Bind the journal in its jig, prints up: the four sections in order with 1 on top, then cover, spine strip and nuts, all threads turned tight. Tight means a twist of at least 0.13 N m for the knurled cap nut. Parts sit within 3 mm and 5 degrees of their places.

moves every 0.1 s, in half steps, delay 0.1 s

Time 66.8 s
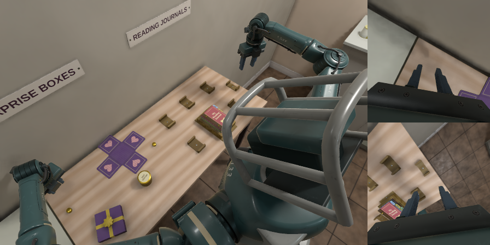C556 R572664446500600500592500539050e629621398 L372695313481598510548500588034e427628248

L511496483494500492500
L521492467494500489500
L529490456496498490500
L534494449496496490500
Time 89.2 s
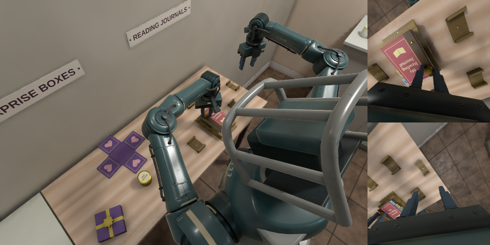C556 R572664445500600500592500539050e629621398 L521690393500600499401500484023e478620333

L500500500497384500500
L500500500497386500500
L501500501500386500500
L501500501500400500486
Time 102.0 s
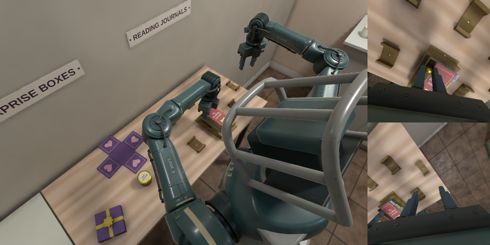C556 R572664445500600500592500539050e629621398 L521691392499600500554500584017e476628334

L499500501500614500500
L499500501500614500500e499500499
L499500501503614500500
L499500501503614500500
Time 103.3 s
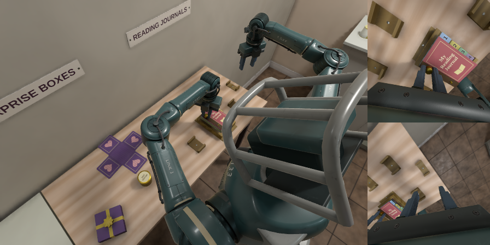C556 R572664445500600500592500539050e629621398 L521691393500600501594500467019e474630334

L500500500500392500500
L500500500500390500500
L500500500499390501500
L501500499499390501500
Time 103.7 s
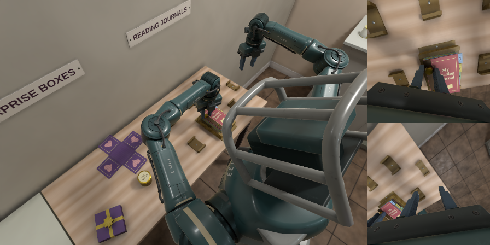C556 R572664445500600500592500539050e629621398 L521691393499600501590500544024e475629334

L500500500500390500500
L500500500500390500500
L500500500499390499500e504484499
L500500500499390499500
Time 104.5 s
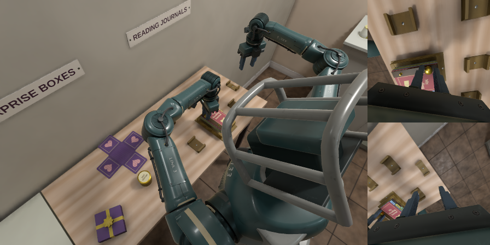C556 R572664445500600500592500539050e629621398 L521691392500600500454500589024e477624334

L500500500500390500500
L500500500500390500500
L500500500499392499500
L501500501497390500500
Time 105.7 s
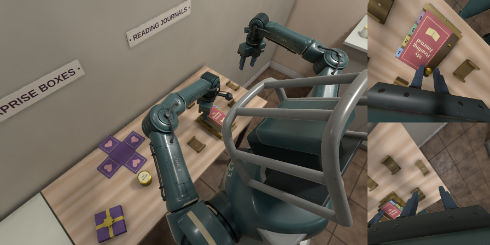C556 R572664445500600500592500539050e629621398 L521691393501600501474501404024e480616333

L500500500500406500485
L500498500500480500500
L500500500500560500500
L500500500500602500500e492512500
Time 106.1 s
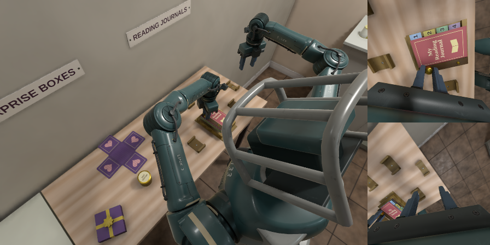C556 R572664445500600500592500539050e629621398 L521691392501600501527500404018e481613332

L500500500501610499500
L500500500500610500500
L499500501500610500500
L499500501503610500500
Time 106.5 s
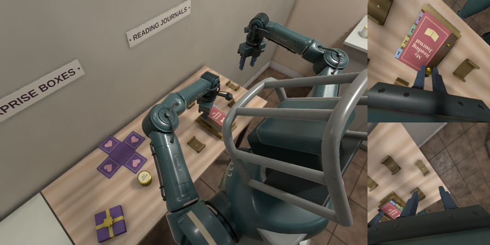C556 R572664445500600500592500539050e629621398 L521691392501600499453500412018e480617333

L499500501503610500500
L499500501501610499500
L499500501501608499500
L500500500501596499500
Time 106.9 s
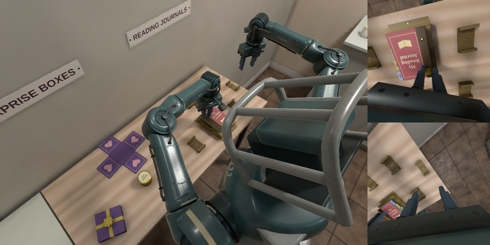C556 R572664445500600500592500539050e629621398 L521691392500600499404500472018e478621333

L500500500503582500500
L500500500500562500500
L500500500500542500500
L500500500500520500500
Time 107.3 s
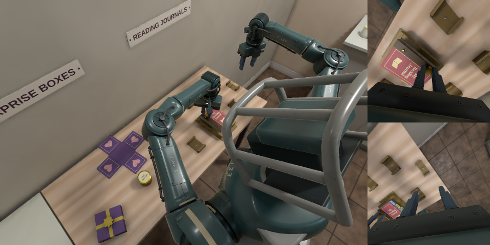C556 R572664445500600500592500539050e629621398 L521691392500600499405500532018e477623334

hold
hold
L500500500501540499500
L500500500501578499500
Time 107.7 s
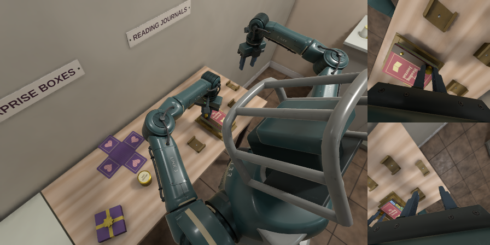C556 R572664445500600500592500539050e629621398 L521691392500600499408500540018e477623334

L500500500500594500500
L500500500500594500500
L500500500501596499500
L500498500501596499500
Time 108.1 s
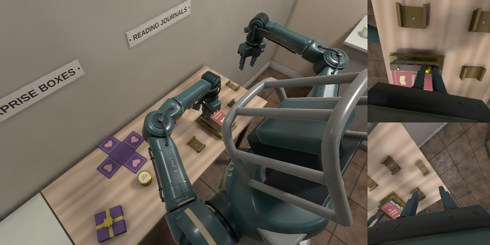C556 R572664446500600500592500539050e629621398 L521691392499600499449500586018e477625334

L499498501500596500500
L499500501500594500500
L500500500500584500500e499500499
L500500500501570499500
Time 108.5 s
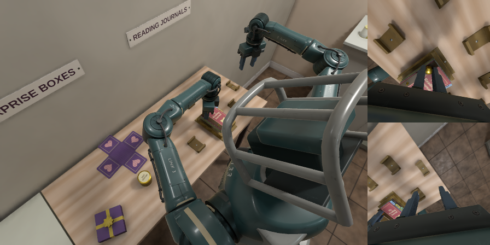C556 R572664445500600500592500539050e629621398 L521691393499600500516500599018e476627334

L500498500500552500500
L500498500500536500500
L500500500500518500500
hold
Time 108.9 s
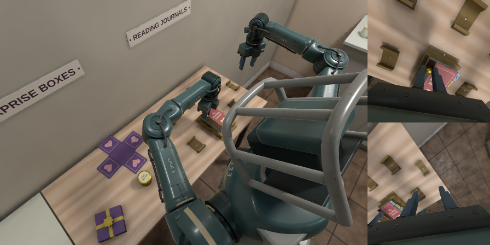C556 R572664446500600500592500539050e629621398 L521691393499600500553501585018e476627334

hold
hold
L499498501500538500500
L499498501501576499500
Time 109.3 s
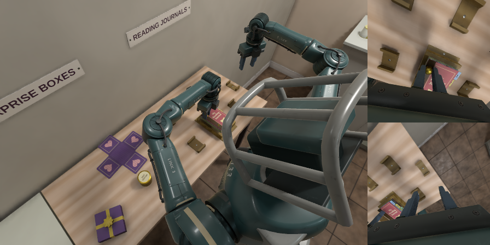C556 R572664445500600500592500539050e629621398 L521691393499600500557501582018e476627334

L500498500501584499500
L500498500500570500500
L500500500501552501500
L500500500500536500500
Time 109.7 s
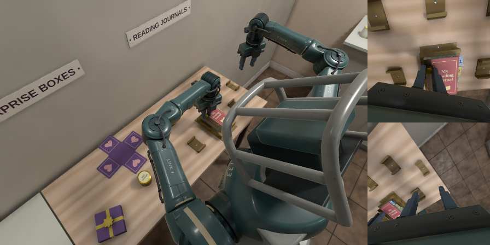C556 R572664445500600500592500539050e629621398 L521691393499600500592500539018e475629334

L499500501500518500500
L500498500500506500500
hold
hold
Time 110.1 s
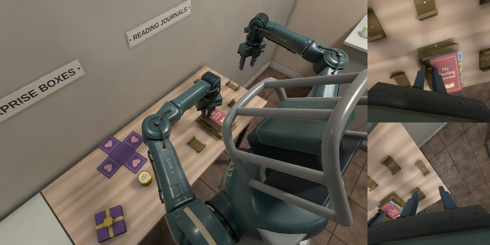C556 R572664446500600500592500539050e629621398 L521691393499600501596501528018e475629334

hold
L499500501500530500500
L499500501500560500500
L500500500501566499500
L500500500501556499500
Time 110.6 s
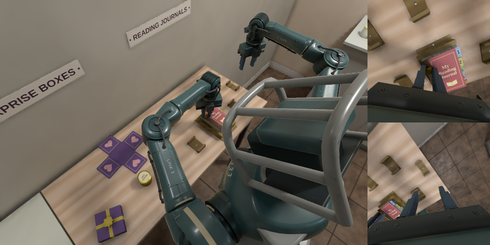C556 R572664445500600500592500539050e629621398 L521691393499600500600500507018e475630334

L500500500500542500500
L500500500500528500500
L500500500500516500500
hold
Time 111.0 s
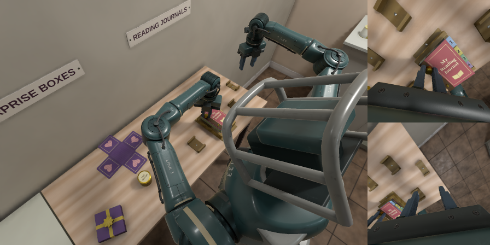C556 R572664446500600500592500539050e629621398 L521691393500600501597500475018e475630334

hold
L500500500500460500510
L500500500500422500506
L500498500500406500500
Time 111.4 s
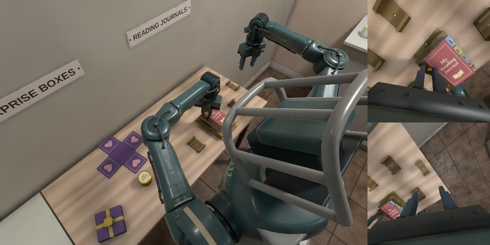C556 R572664445500600500592500539050e629621398 L521691393500600501598500483023e475630334

L500500500499404501500
L500500500499404501500
L500500500500404500500e503488500
L499500499500404500500
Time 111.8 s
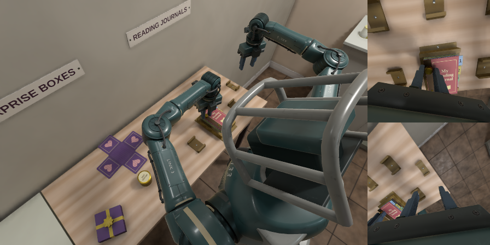C556 R572664445500600500592500539050e629621398 L521691393499600500587501549024e475629334

L499500499500404500500
L500500500499404499500
L500500500499404499500
L500500500499404501500
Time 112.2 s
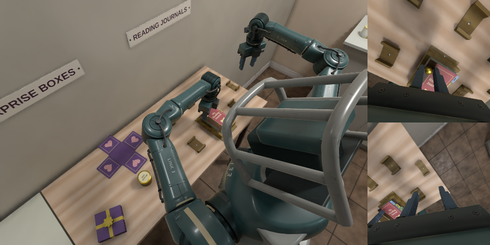C556 R572664445500600500592500539050e629621398 L521691392499600500535500594024e476627334

L500500500499418501486
L500500500500484500500
L500500500501554499500
L500500500501592499500
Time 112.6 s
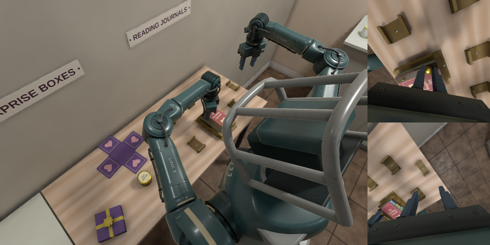C556 R572664445500600500592500539050e629621398 L521691392499600499488501599018e476626334

L500500500500596500500
L500500500501588501500
L500500500500574500500
L500500500500556500500
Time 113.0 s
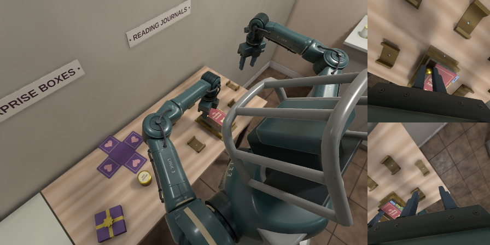C556 R572664446500600500592500539050e629621398 L521691393499600500551500586017e476628334

L500500500500538500500
L499500499500520500500
L499500499
hold
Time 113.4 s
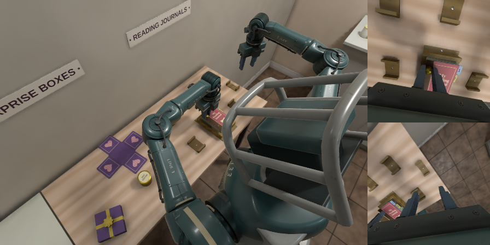C556 R572664446500600500592500539050e629621398 L521691393499600500574500568017e475629334

hold
L500500500500532500500
L500500500500562500500
L500500500500576500500
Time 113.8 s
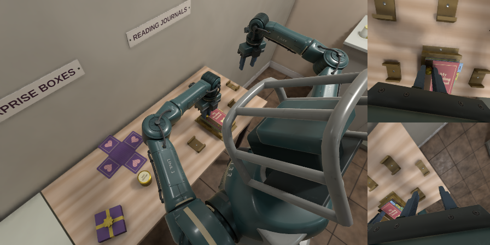C556 R572664446500600500592500539050e629621398 L521691393499600500583500556017e475629334

L499500499500574500500
L499500499500568500500
L499500499500558500500
L499500499500544500500
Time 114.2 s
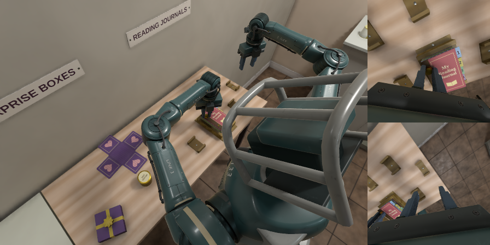C556 R572664446500600500592500539050e629621398 L521691393500600501600500508017e475630334

L499500499501530501500
L499500501501516501500
hold
L499500499
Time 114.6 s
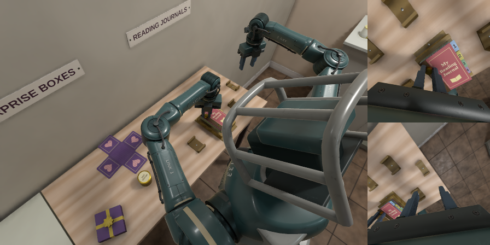C556 R572664445500600500592500539050e629621398 L521691393500600501600500490017e474630334

hold
hold
L500500500499462501510e504488499
L500500500499424501507
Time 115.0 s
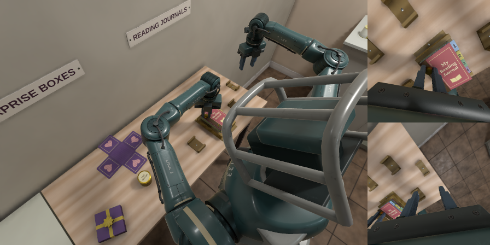C556 R572664446500600500592500539050e629621398 L521691393500600501600500493017e474630334

L500500500500406500500
L500500500500404500500
L499500499500404500500
L500500500499404499500
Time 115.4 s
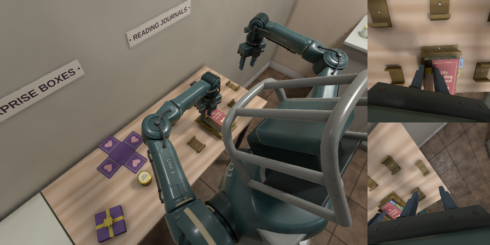C556 R572664445500600500592500539050e629621398 L521691393499600501582500557024e475628334

L500500500499404499500
L500500500499404501500
L500498500499404501500
L500498500500404500500
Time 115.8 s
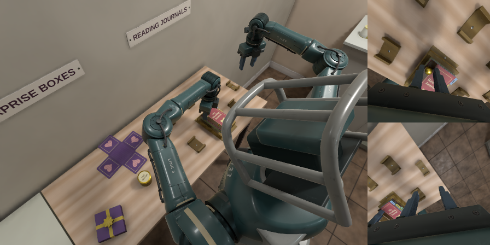C556 R572664445500600500592500539050e629621398 L521691392499600500526500596024e476627334

L500500500500404500500
L500502500500418500485
L500500500500488500500
L501500499500562500500
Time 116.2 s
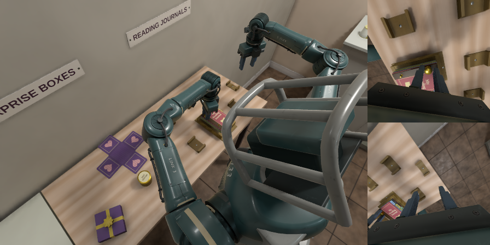C556 R572664445500600500592500539050e629621398 L521691393499600500467500594019e476626334

L500500500500590500500
L500500500500582500500
L500500500500562500500
L501500499500542500500
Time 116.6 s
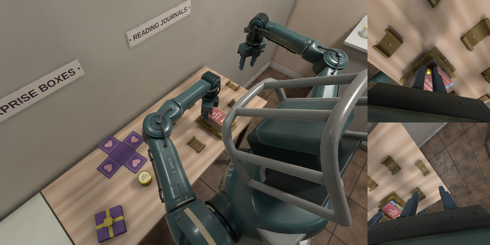C556 R572664446500600500592500539050e629621398 L521691393499600500523500597017e476627334

L500500497500524500500
hold
hold
L501500499499540499500
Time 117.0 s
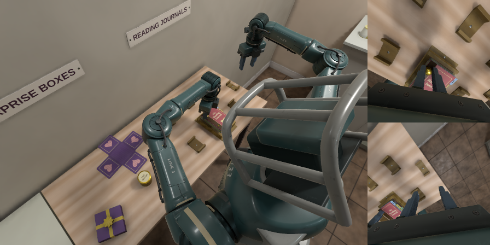C556 R572664446500600500592500539050e629621398 L521691393499600501537500593017e476627334

L501500499500576500500
L500500497500584500500
L500500497500572500500
L499500499500554500500
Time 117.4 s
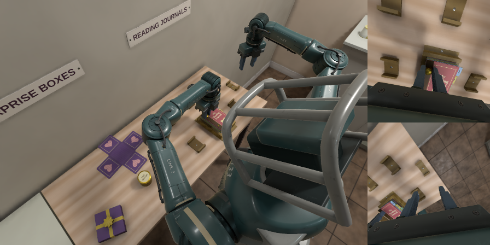C556 R572664446500600500592500539050e629621398 L521691393499600501575500566018e475628334

L499500499500536500500
L500500500500518500500
L500500500499506501500
L500500500499502501500
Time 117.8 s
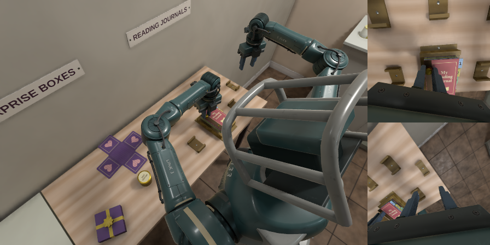C556 R572664445500600500592500539050e629621398 L521691393500600501588500548017e475629334

hold
L499500499500506500500
L499500499500534500500
L499500499500560500500
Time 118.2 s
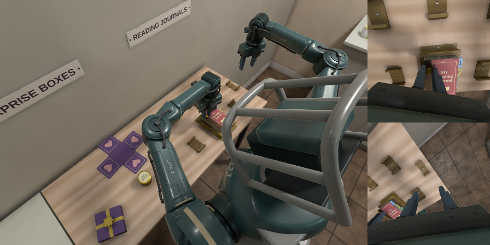C556 R572664446500600500592500539050e629621398 L521691393499600501590500544017e475629334

L499500499500560500500
L499500499500544500500
L499500501500524500500
hold
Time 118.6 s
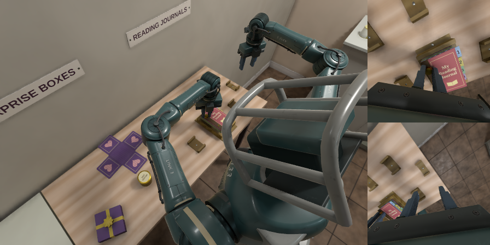C556 R572664445500600500592500539050e629621398 L521691393500600501600500509018e475630334

L500500500
hold
L500500500500494500510e501488499
L500500500500462500506e501486499
